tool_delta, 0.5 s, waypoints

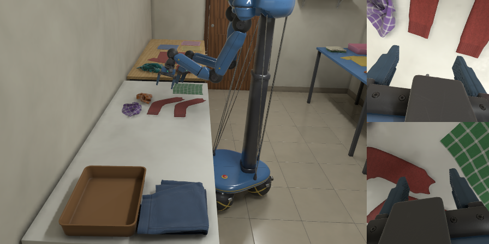R -19 823 2326, -34 94 1, 50 17 85, 71. L -116 743 2017, -24 97 -3, 97 24 -5, 94. Base. Camera 950, 1 45 89, 100 -2 0

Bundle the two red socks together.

R491505527 L501507529500500500500
